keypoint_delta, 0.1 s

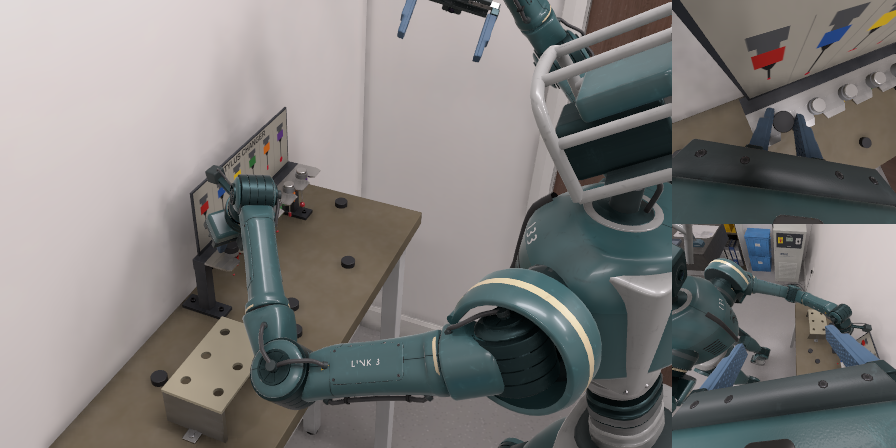R 162 450 1104, -32 61 -73, -95 -21 24, 110. L -186 831 1093, -29 82 49, 86 0 51, 28. Base. Camera 982, 0 59 81, 100 -1 0

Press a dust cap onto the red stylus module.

R498500501500500500500500500 L498498502480504482528504511 B500500500
